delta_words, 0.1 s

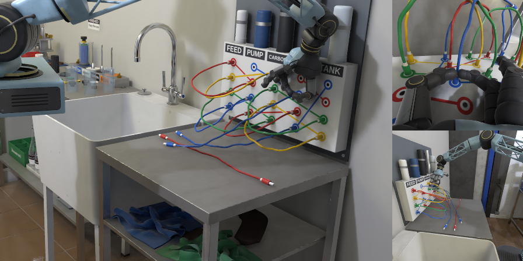R 332 381 1628, -14 91 39, -66 -37 65, 0, tips 0 -13 161, 30 95 176, 0 10 161, -30 95 176. Base. Camera 1436, 1 30 95, 100 -5 0

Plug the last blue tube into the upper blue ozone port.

R up 1 tipnear 2 cw 2 tipleft 2t500524481i500500500m500467472r500500500 B500500500
